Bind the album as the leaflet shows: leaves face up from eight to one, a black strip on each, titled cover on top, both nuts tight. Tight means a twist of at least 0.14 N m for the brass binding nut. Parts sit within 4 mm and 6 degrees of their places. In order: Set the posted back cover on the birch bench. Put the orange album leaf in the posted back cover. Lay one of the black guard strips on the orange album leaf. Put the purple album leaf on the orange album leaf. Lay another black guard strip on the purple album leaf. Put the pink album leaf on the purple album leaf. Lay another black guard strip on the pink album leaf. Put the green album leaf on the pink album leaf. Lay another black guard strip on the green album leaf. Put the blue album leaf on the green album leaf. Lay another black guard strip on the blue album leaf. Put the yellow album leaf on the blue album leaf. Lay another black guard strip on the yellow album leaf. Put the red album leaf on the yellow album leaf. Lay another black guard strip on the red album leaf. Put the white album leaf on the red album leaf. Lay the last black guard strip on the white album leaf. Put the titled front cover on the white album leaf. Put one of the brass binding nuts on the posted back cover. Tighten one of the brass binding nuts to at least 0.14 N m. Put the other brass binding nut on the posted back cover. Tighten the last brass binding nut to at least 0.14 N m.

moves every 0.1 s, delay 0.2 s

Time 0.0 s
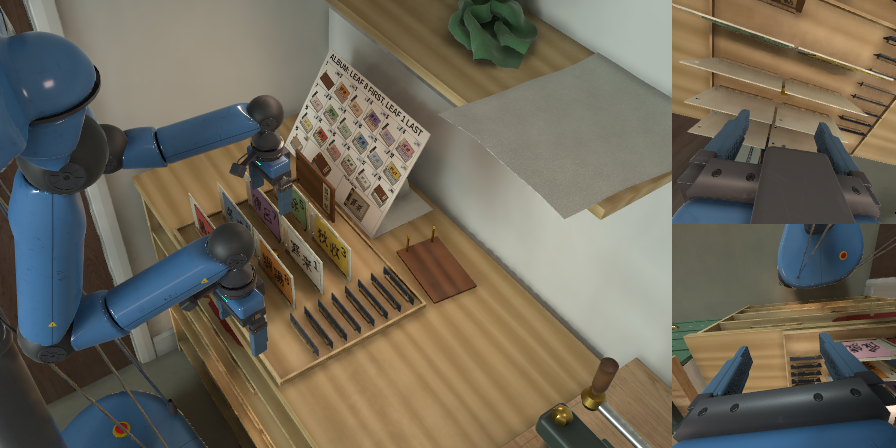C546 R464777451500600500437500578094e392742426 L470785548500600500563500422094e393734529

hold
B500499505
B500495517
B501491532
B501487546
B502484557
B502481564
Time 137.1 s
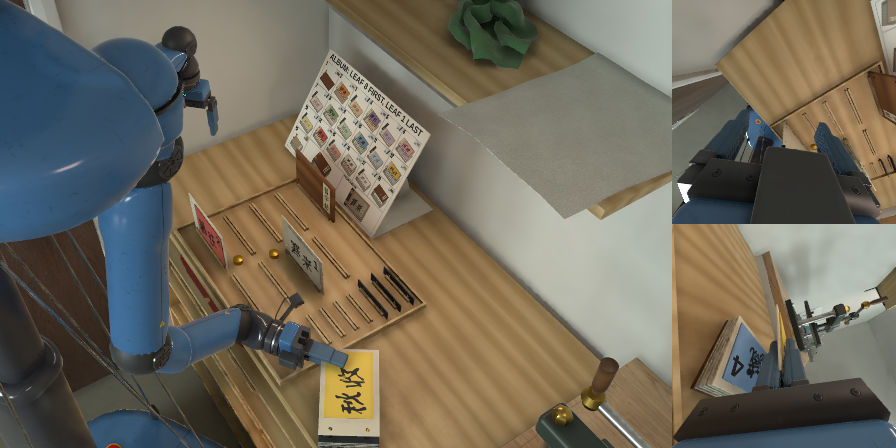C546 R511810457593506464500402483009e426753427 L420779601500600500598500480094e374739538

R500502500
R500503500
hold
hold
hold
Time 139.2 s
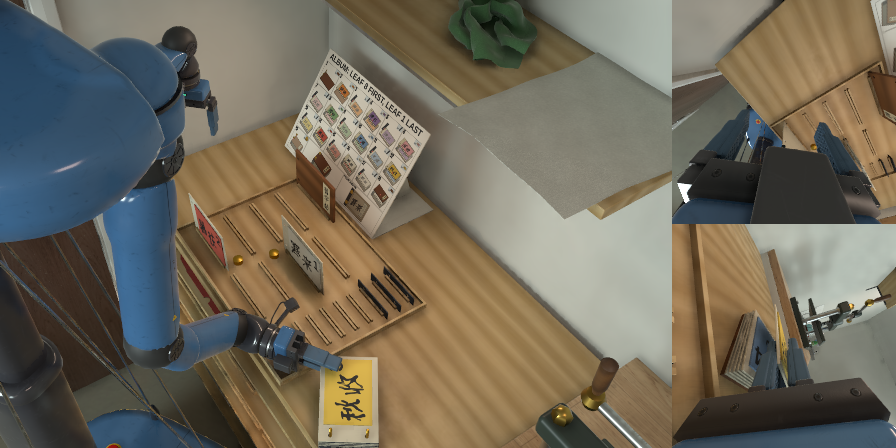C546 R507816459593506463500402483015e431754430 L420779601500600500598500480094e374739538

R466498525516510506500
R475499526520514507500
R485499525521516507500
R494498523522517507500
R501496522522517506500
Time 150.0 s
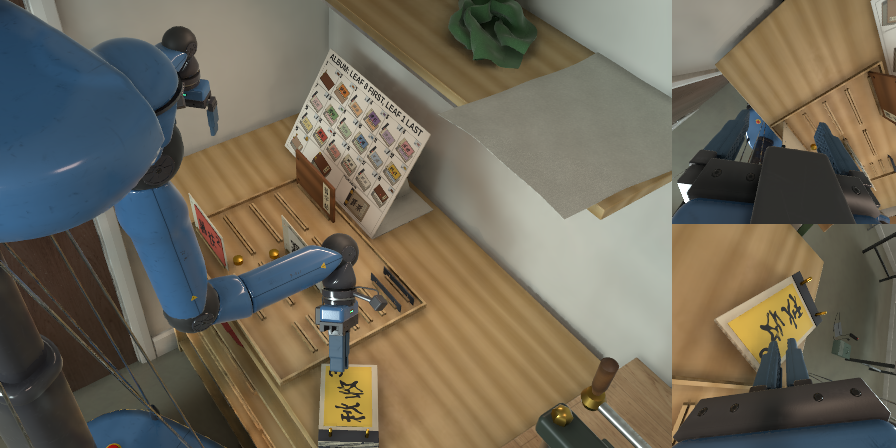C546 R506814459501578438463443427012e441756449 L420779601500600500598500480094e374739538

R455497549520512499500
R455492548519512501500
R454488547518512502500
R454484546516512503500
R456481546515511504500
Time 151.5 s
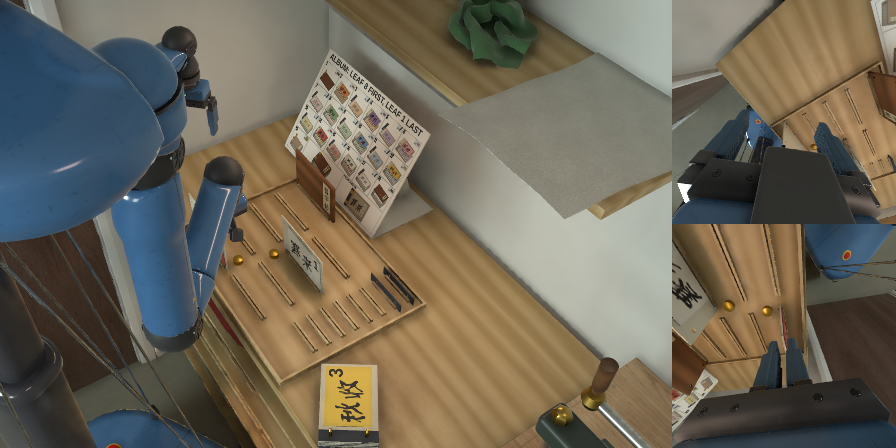C546 R442796534484594529417503444012e437755440 L420779601500600500598500480094e374739538

hold
hold
hold
R500500500500500500508
hold
hold
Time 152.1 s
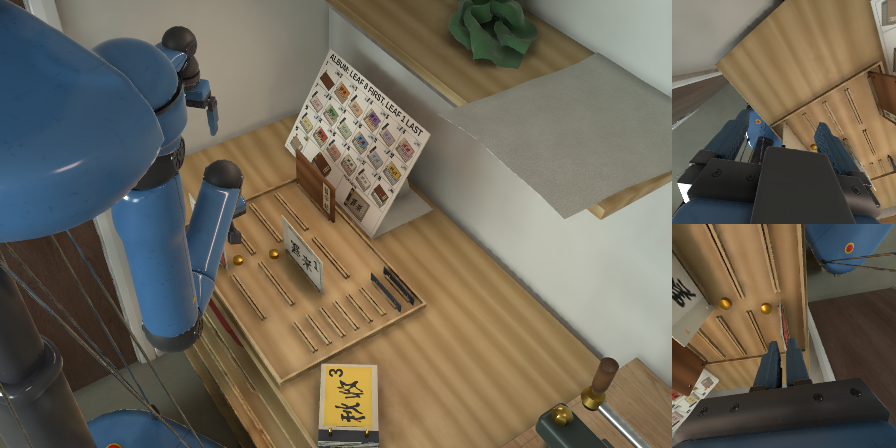C546 R441797535484594530416503445012e437755440 L420779601500600500598500480094e374739538

hold
hold
hold
R499505502
R497514504
R496522507
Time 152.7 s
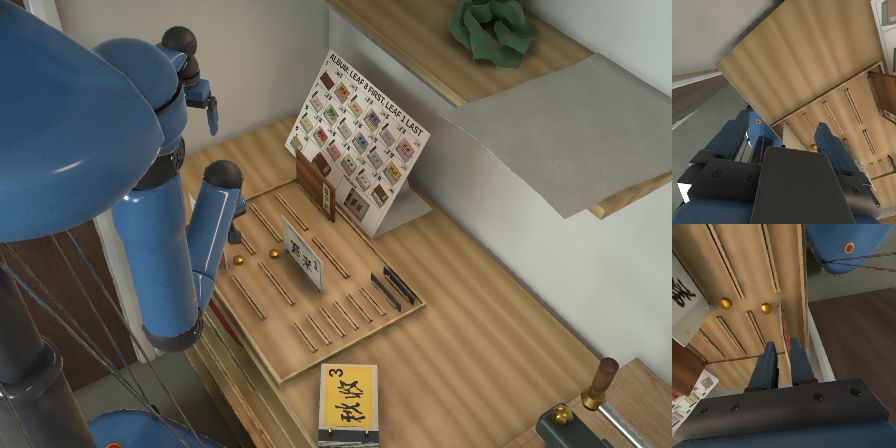C546 R441798535484594530416503445020e437755440 L420779601500600500598500480094e374739538

R495528509
R495528509
R496525508
R497517505
hold
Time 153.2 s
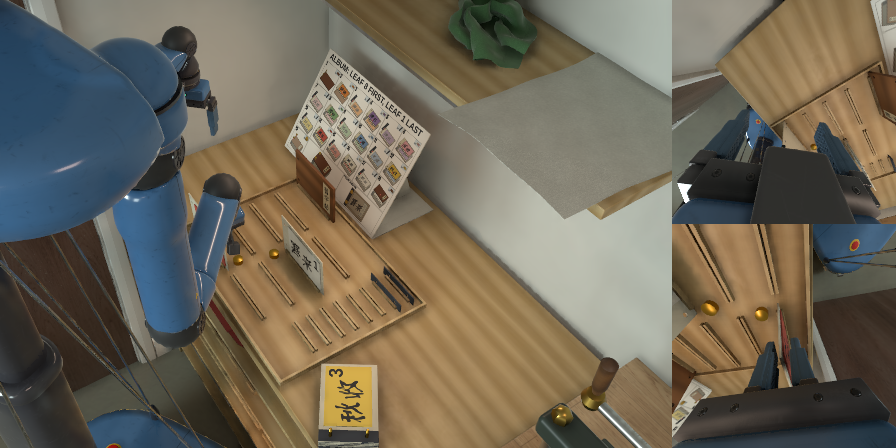C546 R439811540484594530416503445020e437755442 L420779601500600500598500480094e374739538

R500500500
hold
hold
R500500500500500500480
hold
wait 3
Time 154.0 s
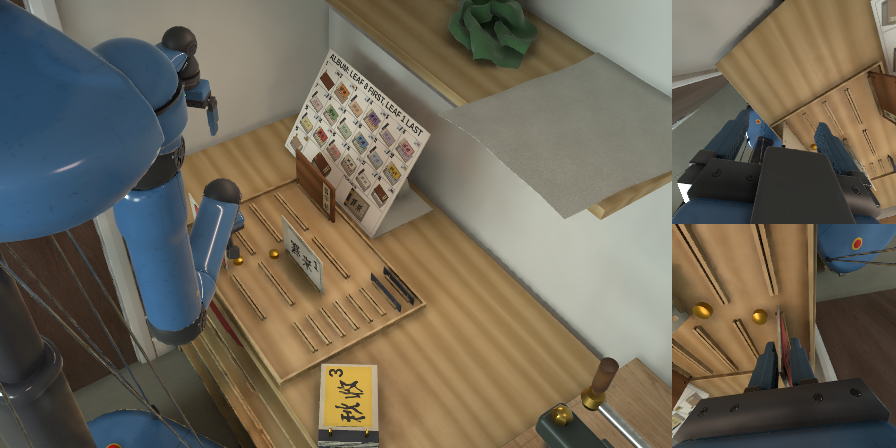C546 R439815540484594530416503445020e438756443 L420779601500600500598500480094e374739538

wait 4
R500500500500500500500
hold
hold
R500492500
R501483500
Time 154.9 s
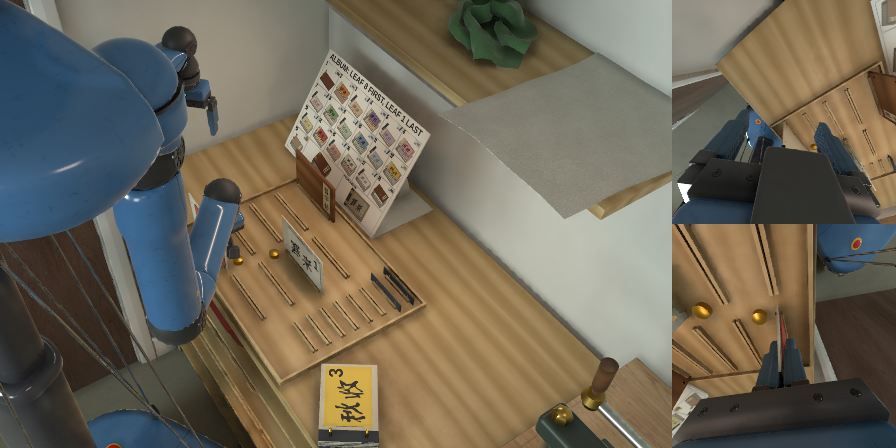C546 R439815540483594530416503445009e438756444 L420779601500600500598500480094e374739538

R504471496499497497500
R510462491497494493500
R521468482493489488500
R533479474490484482500
R541485470489483480500
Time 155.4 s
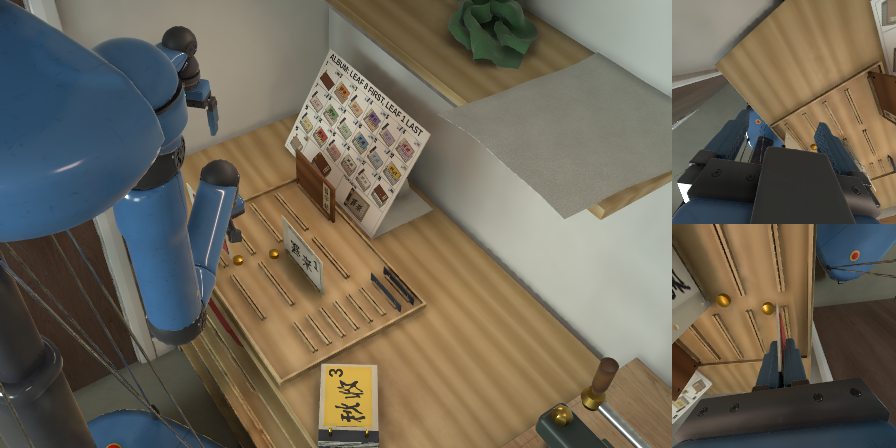C546 R442801538489596526421507440009e438756444 L420779601500600500598500480094e374739538

R545488469487483480500
R547489468486483480500
R547488468485483480500
R546488468484483481500
R545488468482483482500
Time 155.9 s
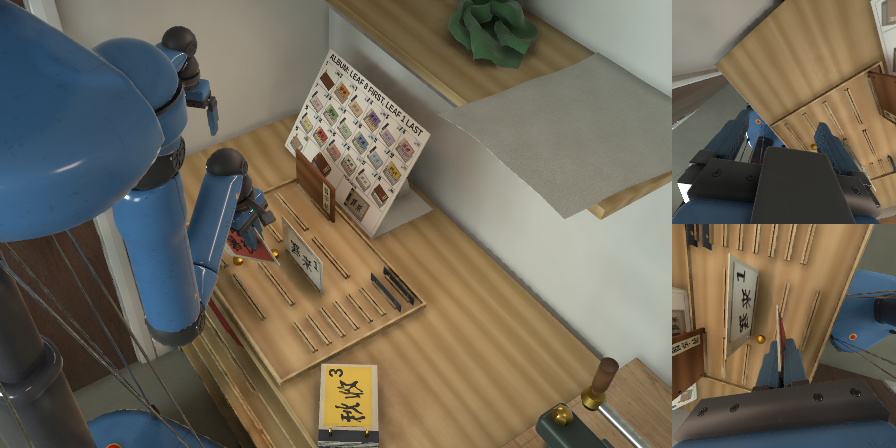C546 R465793521520598504449514415009e437756443 L420779601500600500598500480094e374739538

R542488469480485483500
R539488470479486484500
R536489470478486486500
R533490470476487487500
R530493470475488487500
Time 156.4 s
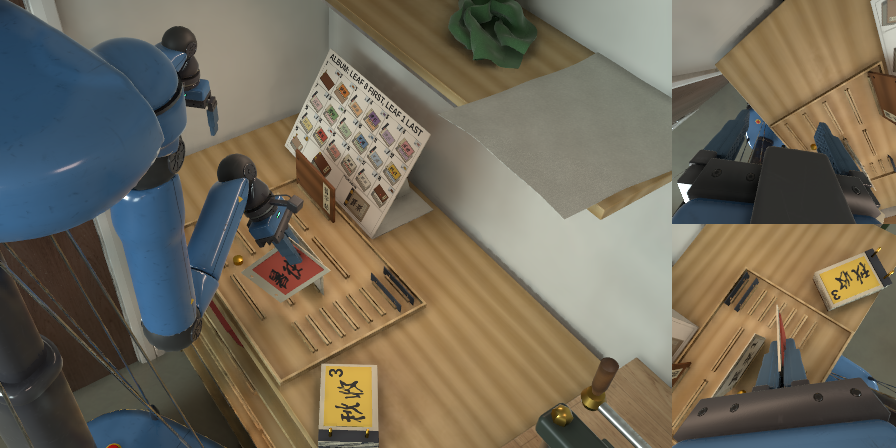C546 R488787504551584481478492403009e436755440 L420779601500600500598500480094e374739538

R527496470475489488500
R524501470474489490500
R522505470473490490500
R519510470473490491500
R516514470473489492500
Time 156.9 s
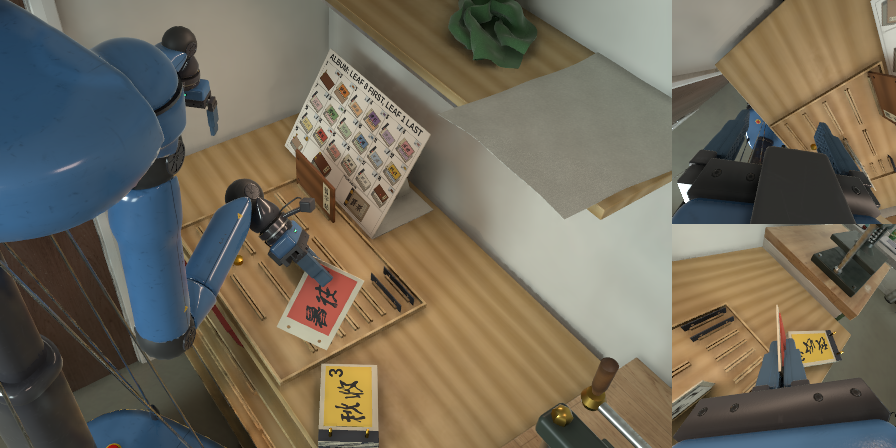C546 R504785487572557460493450414009e434755436 L420779601500600500598500480094e374739538

R514517470473489493500
R511519470473489494500
R507522472473489495500
R504525474473489496500
R501527478475489497500
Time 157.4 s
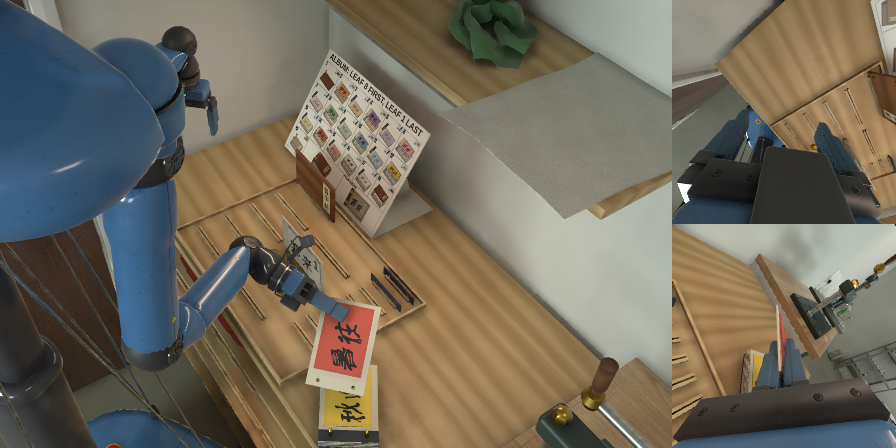C546 R512793471586524455497414449009e430753429 L420779601500600500598500480094e374739538

R498527483479490499500
R498522490488494500500
R499516497496498500500
R500509500499500500500
R500503500
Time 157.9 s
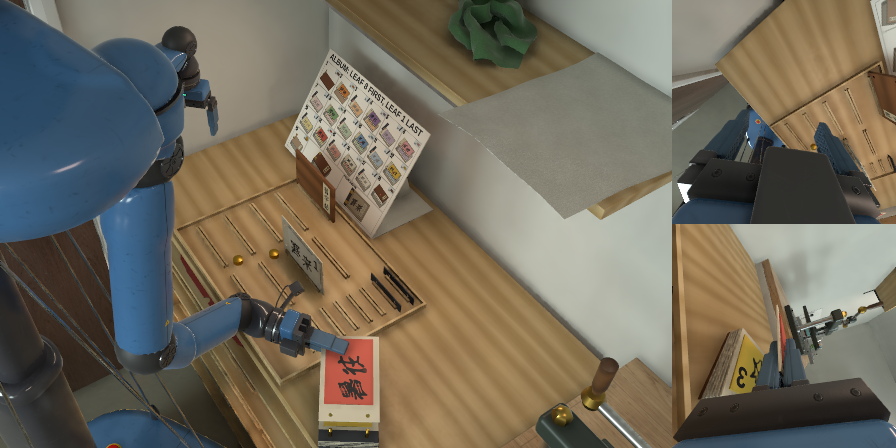C546 R512807462593506465499402482009e428753427 L420779600500600500598500480094e374739538

hold
hold
hold
R500499494
R501498489
R501500489
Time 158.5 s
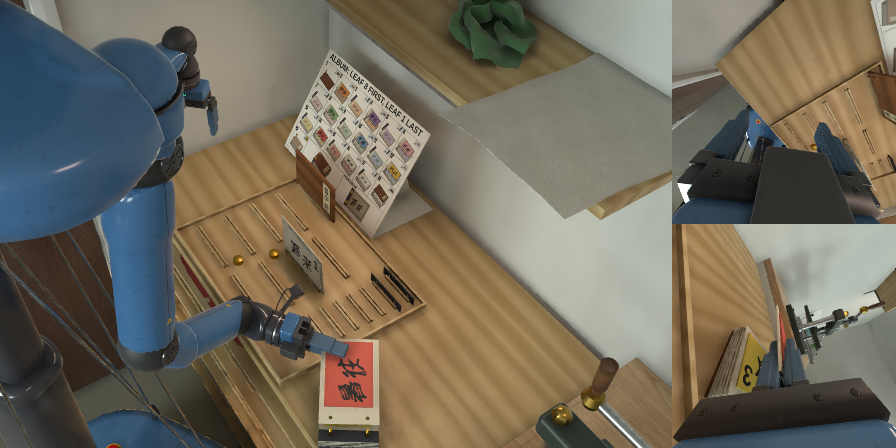C546 R512808462593506465499402482009e428753429 L420779601500600500598500480094e374739538

R500502491499501500500
R499502494
R500501497
R500502499
R500503500
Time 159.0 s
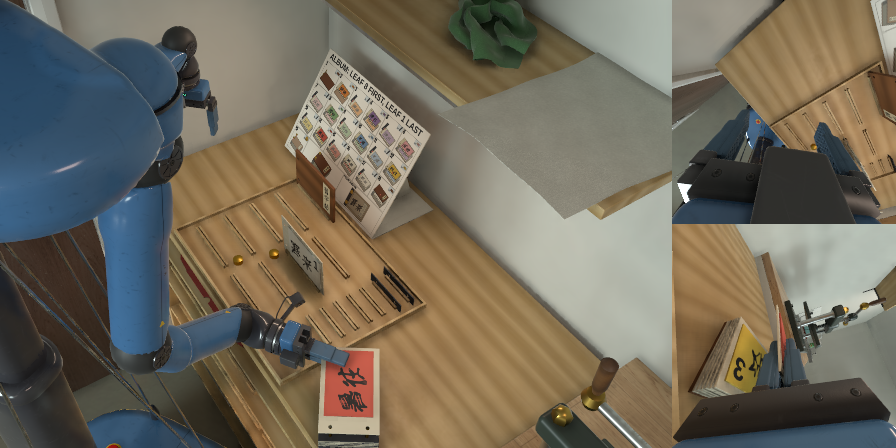C546 R512809457593506464499401483009e426753427 L420779601500600500598500480094e374739538

hold
R500502500
R500503500
R500503500
R500502500
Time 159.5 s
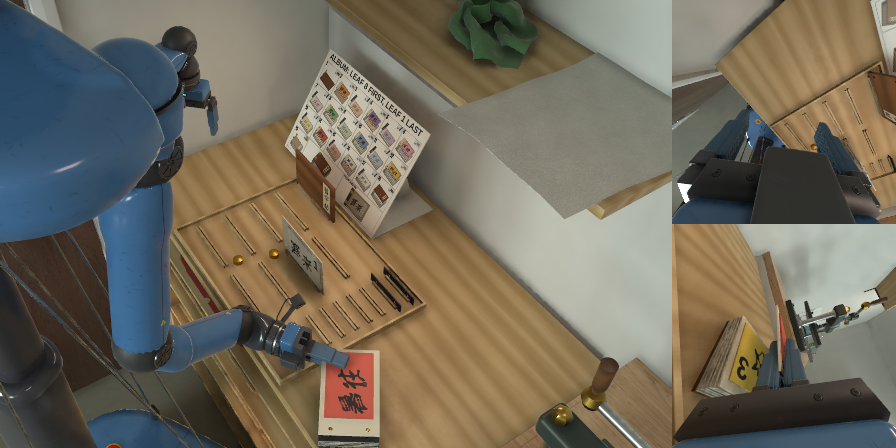C546 R512810457593506464499401483009e426753428 L420779601500600500598500480094e374739538

hold
hold
R499508500
R499514500501499499500
R500510500
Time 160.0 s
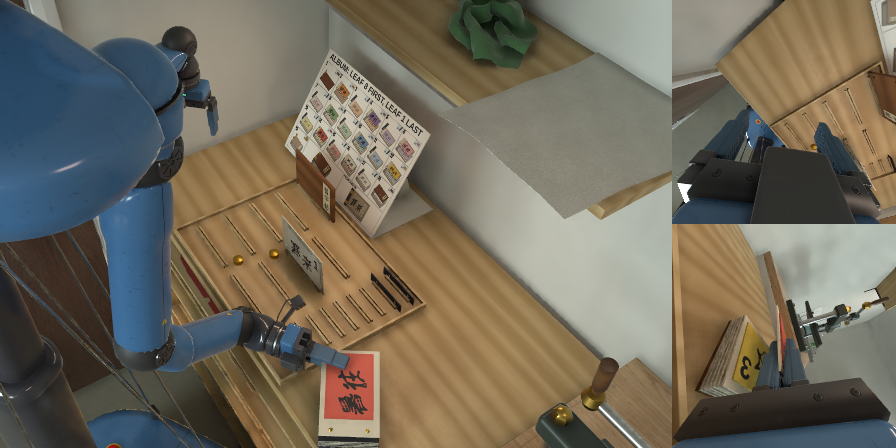C546 R512812457593506464499401483009e427753429 L420779601500600500598500480094e374739538

R500503500
R500500500500501501500
hold
hold
R500499500500500500510
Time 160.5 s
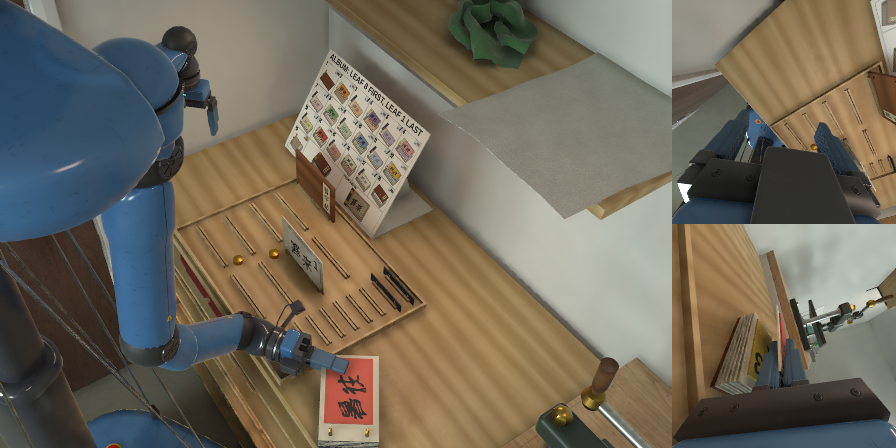C546 R512815457593506464499402482009e428754431 L420779601500600500598500480094e374739538

R500500500500500500505
hold
hold
hold
hold
R498499501
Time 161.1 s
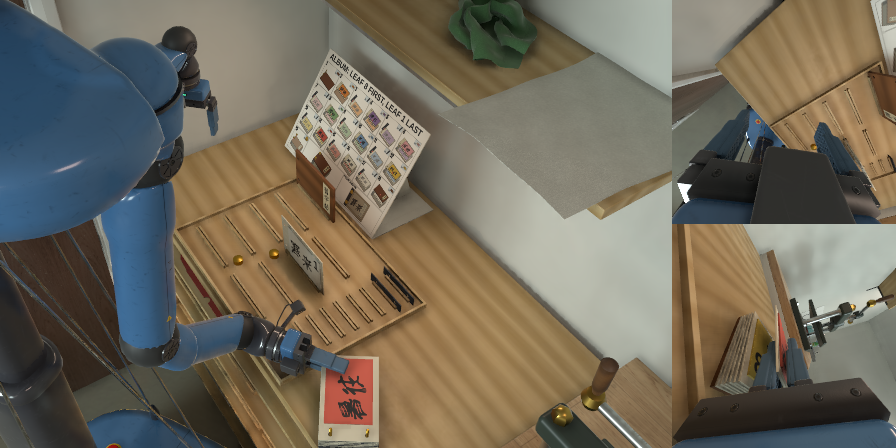C546 R512815457593506464499402482014e428754431 L420779601500600500598500480094e374739538

R490499504
R481499507
R471498512501500500500
R463497515502501500500
R462497519507505502500
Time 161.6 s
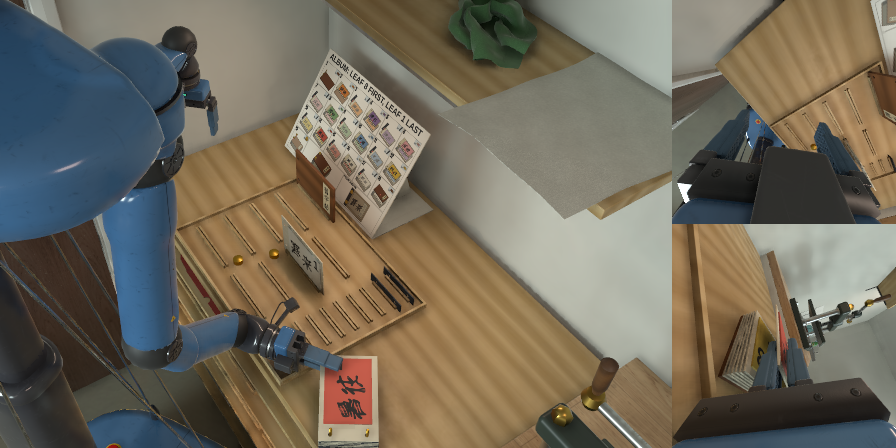C546 R507815459593506464499402482014e430754430 L420779601500600500598500480094e374739538

R466497524515510505500
R474498527520514507500
R484498526521516508500
R494497525522517508500
R501495524522517507500
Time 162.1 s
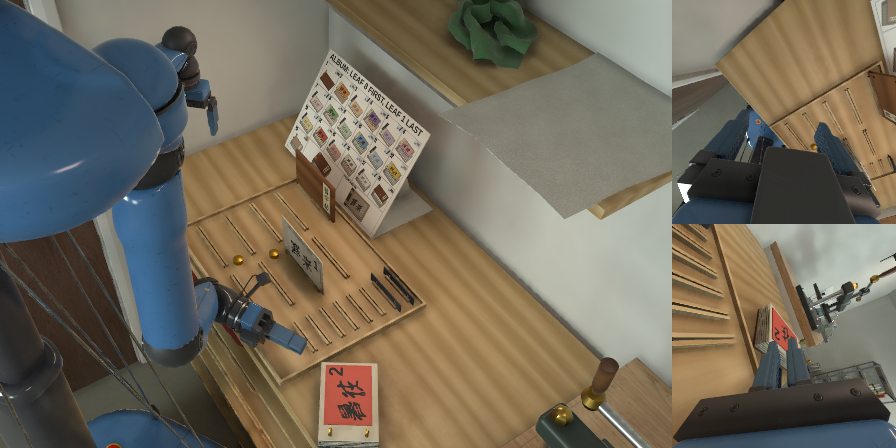C546 R489814471587520455502407462014e438754433 L420779600500600500598500480094e374739538

R506493523521517506500
R510492523520518505500
R514491523520518505500
R516490523519518505500
R519490523519518505500
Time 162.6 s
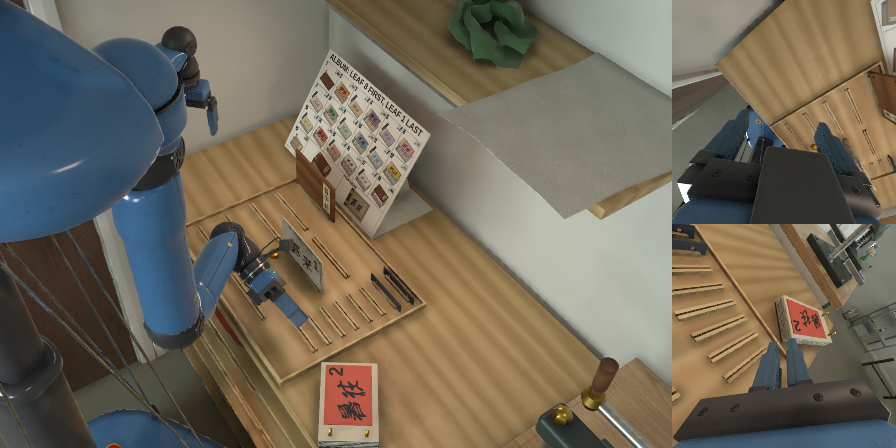C546 R490811484565551444493430429014e437755442 L420779600500600500598500480094e374739538

R521491523519518504500
R524493523519519504500
R527496522519519505500
R529500521519519506500
R531503521519519506500
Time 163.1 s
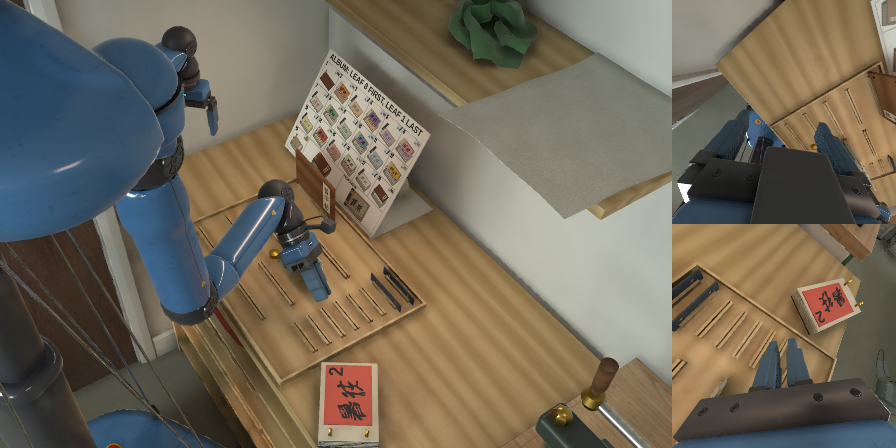C546 R501806497540576449469459414014e442755455 L420779601500600500598500480094e374739538

R532506521519519505500
R532509519518519505500
R532510518518519505500
R531511518518519505500
R529514516518519505500
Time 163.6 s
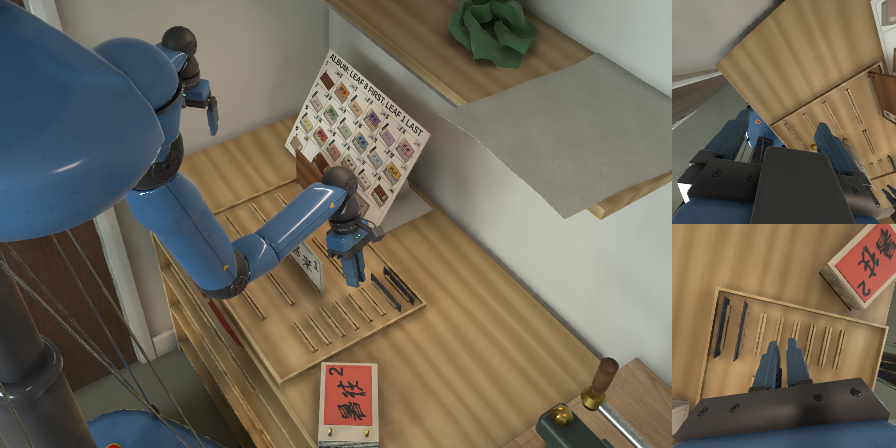C546 R519809508515594470440485421014e456752467 L420779601500600500598500480094e374739538

R526517514517518505500
R518519509512514503500
R508520504506507501500
R501515501502502500500
hold
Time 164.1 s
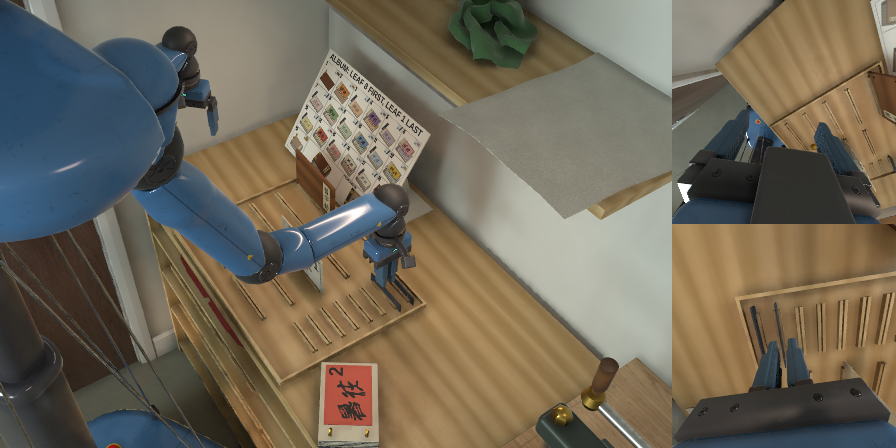C546 R534818516500600498417499444014e470746471 L421779601500600500598500480094e374739538

hold
R500500500
hold
R500500500
hold
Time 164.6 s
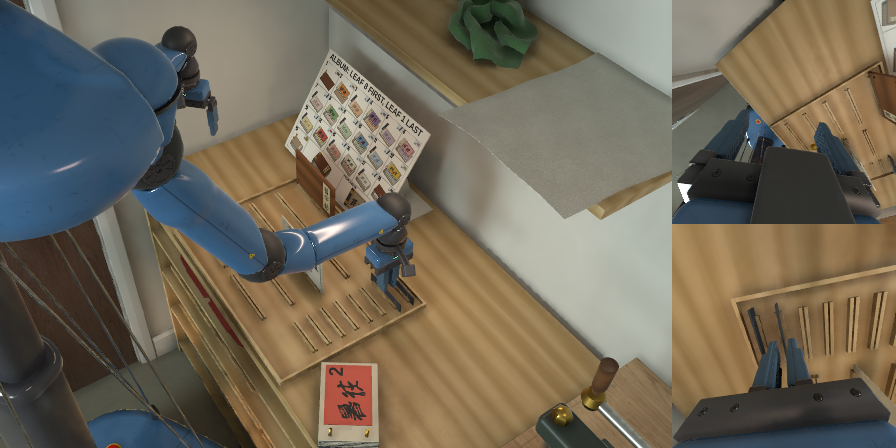C546 R535822517500600500416500445014e471746471 L420779601500600500598500480094e374739538

hold
R499505500
R499511500
R500513500
R500513500501500500500
R500508500
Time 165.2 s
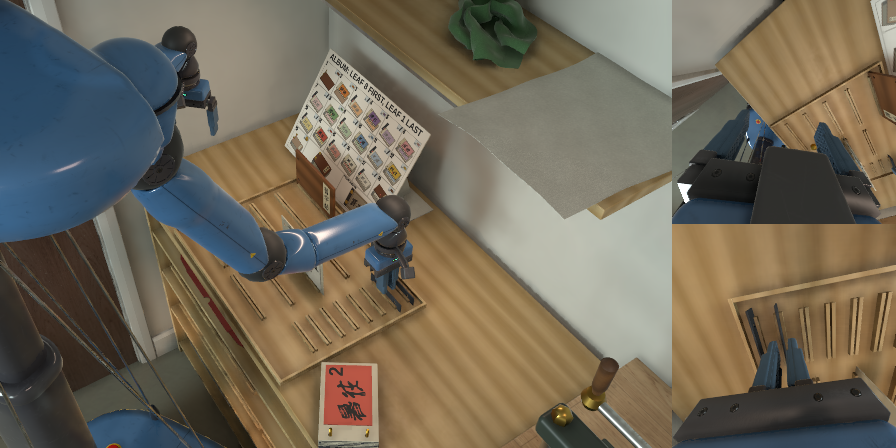C546 R534824517500600500416500445014e472746471 L420779601500600500598500480094e374739538

hold
hold
hold
R499500500500500500486
R500500500
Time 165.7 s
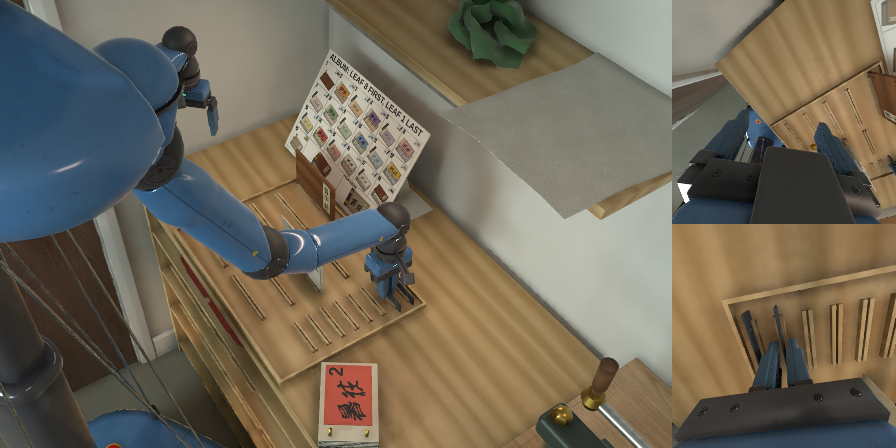C546 R535828517500600500416500445014e472745472 L420779601500600500598500480094e374739538

hold
hold
hold
hold
hold
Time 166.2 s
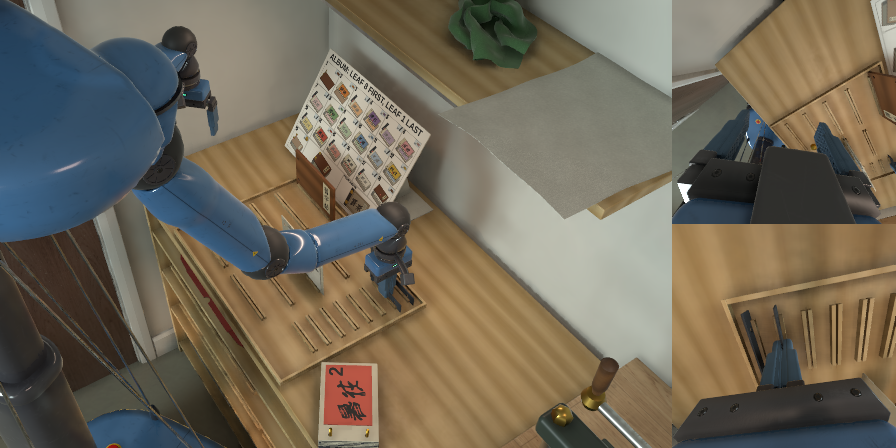C546 R535828517500600500416500445002e473745472 L420779601500600500598500480094e374739538

hold
R500493500
R499486498499499501500
R497480488495496502500
R493478474490492503500
R491481458486487504500
R490486444482484505500
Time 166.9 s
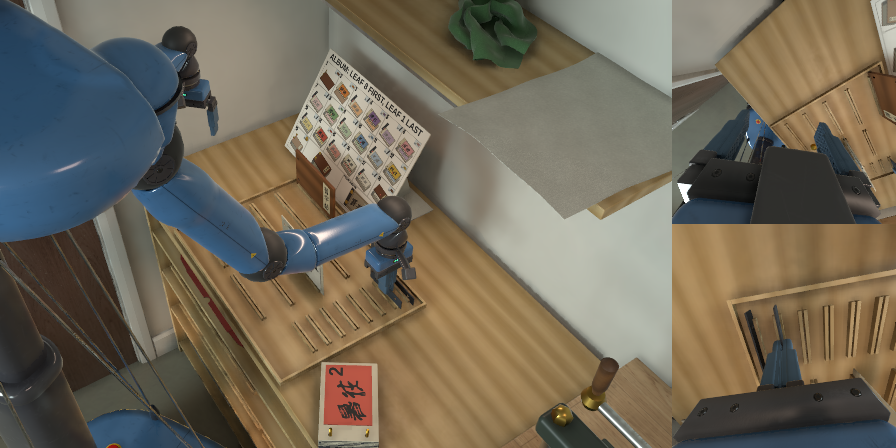C546 R534822515499600497418497443001e471746471 L420779601500600500598500480094e374739538

R491490437480484507500
R491491436480484508500
R492491435481484508500
R492491435480484507500
R490491436479484508500
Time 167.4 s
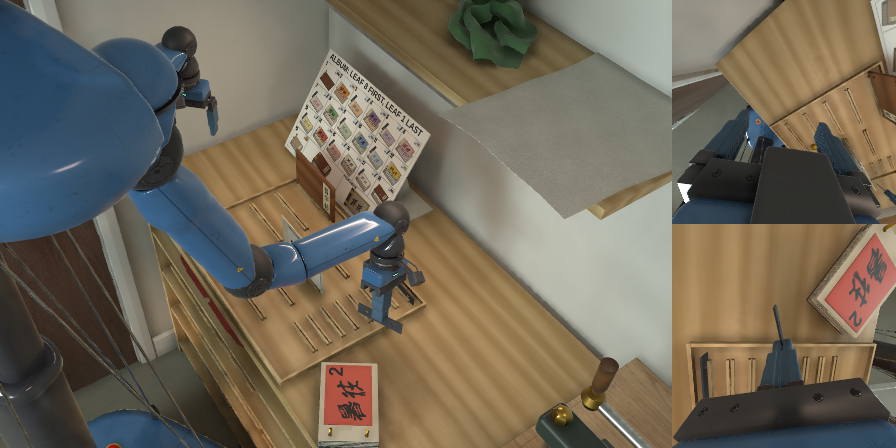C546 R529814485494593465439469428001e465750464 L420779601500600500598500480094e374739538

R488492437479485509500
R486492441479486510500
R484493446479486511500
R482494452478487512500
R482496459478489513500
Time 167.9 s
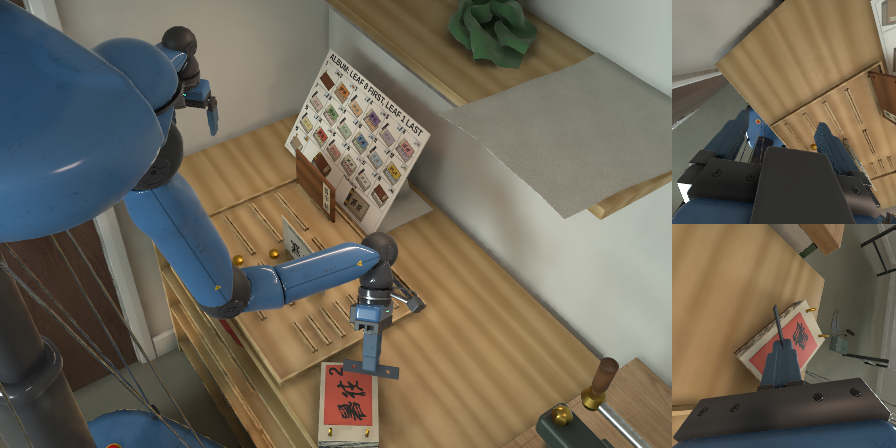C546 R523810451495573432468434432001e455754456 L420779601500600500598500480094e374739538

R484503468480491512500
R487509477483492509500
R492512488490495506500
R498513496
R500508499
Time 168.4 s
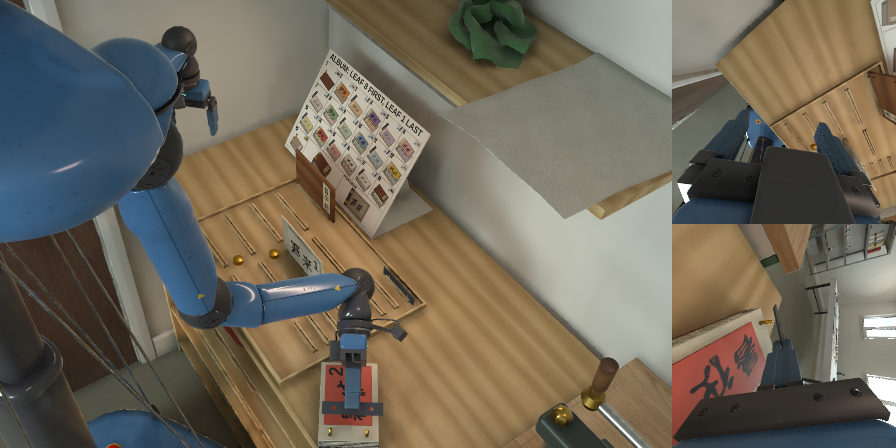C546 R513810431498542409497409458001e448755452 L420779601500600500598500480094e374739538

hold
hold
hold
hold
R500500495
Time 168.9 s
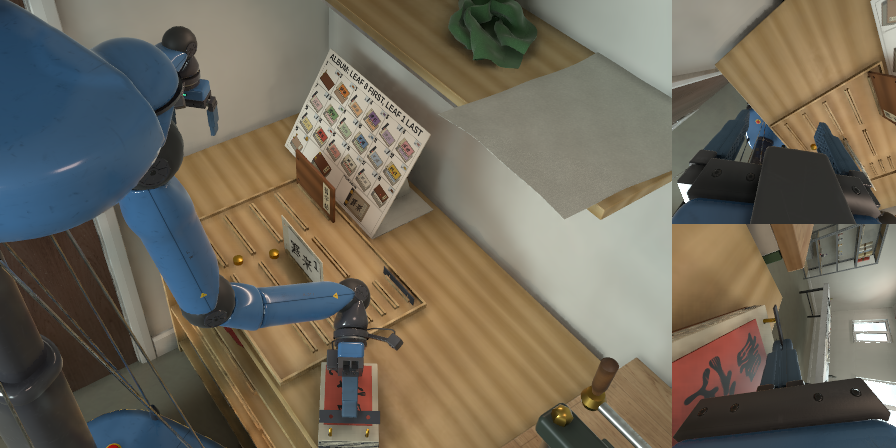C546 R513814430498539408499408461001e450755453 L420779601500600500598500480094e374739538

R499501490
R499502489
R500503491
R500503494
R500502497
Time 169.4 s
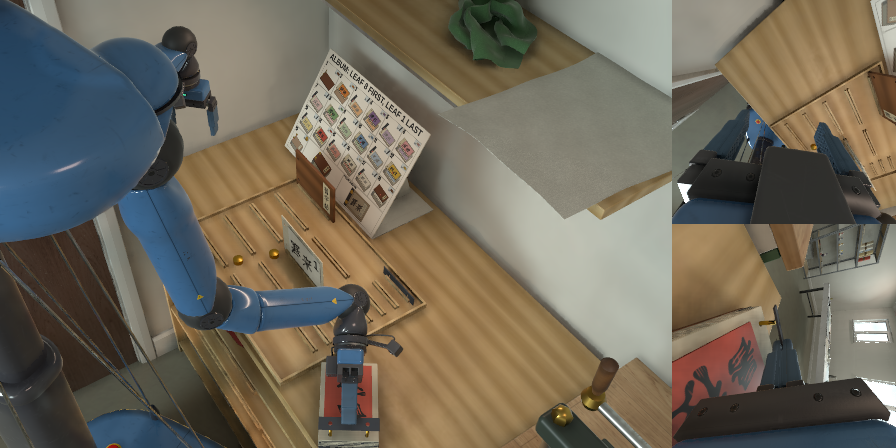C546 R513815426498540408499408460001e448755452 L420779601500600500598500480094e374739538

R500503499
R500504500
R500504501
hold
R500502501
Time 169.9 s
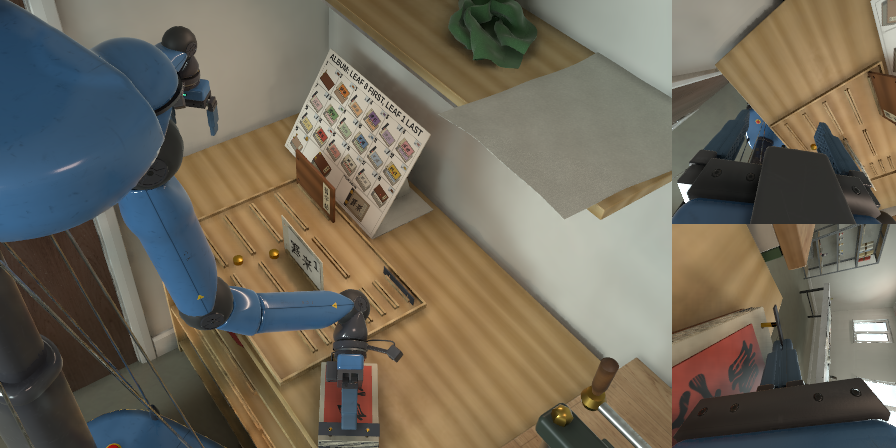C546 R513817425498540408499408460001e449755452 L420779601500600500598500480094e374739538

hold
R500501500500499500500
hold
hold
hold
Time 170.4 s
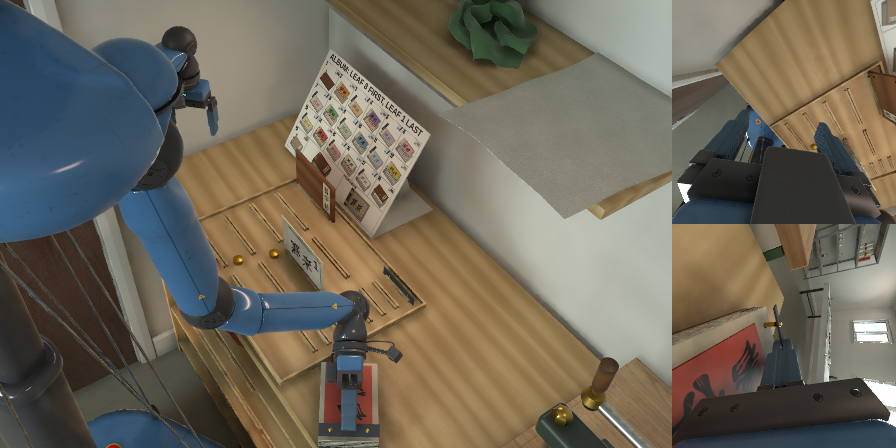C546 R513817425498539408499408461001e449755452 L420779601500600500598500480094e374739538

R500502501
R500503501
R500503501
hold
hold
R500500500500500500511
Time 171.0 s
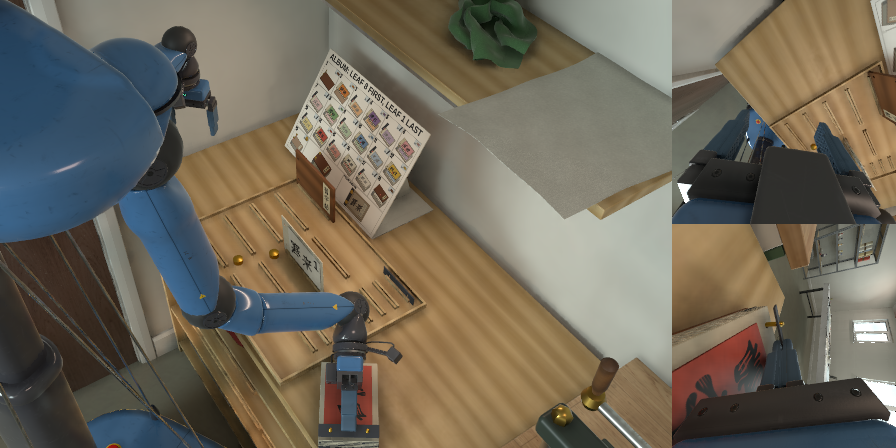C546 R513818425498539408499408461001e450755452 L420779600500600500598500480094e374739538

R500499501
R500496509
R501492520502501499500
R505490530509505495500
R508490535517509491500
R508492537521510489500
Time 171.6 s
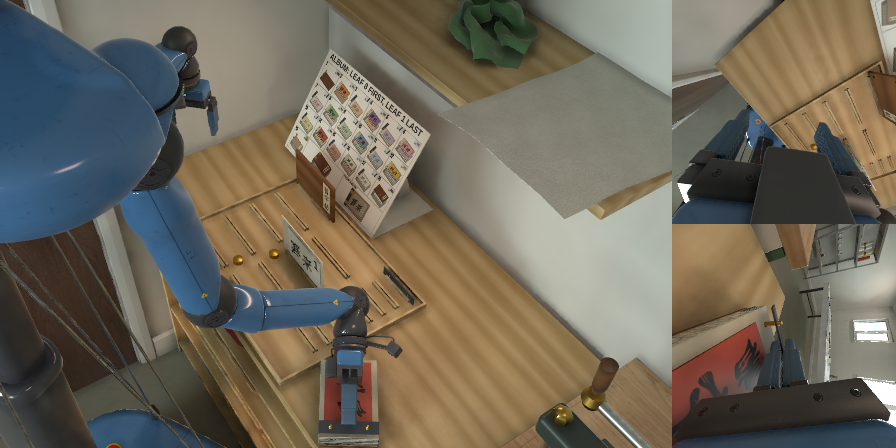C546 R513816429498540408498408460012e450755453 L421779600500600500598500480094e374739538

R506495538523511488500
R502498538524512489500
R498501539524512491500
R492502543524512492500
R488501546524514493500
